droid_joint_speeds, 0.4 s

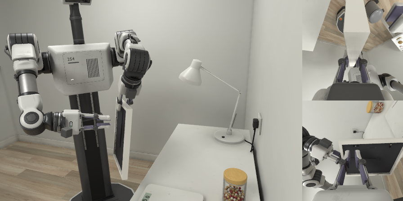R joints 109 -1 70 90 -78 -53, 687 -23 1171, 11 98 -17, 4 -17 -98, 14. L joints 109 -14 34 18 -106 2, 614 65 1190, -55 -11 -83, -11 -97 20, 18. Torso joints 827. Camera 1375 -152 1435, -88 39 -28, 41 91 -5

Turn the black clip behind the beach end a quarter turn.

[-0.02, -0.15, 0.03, 0.15, 0.05, -0.04, 0.85, 0.00, 0.00, 0.00, 0.00, 0.00, 0.00, 1.00, 0.000]
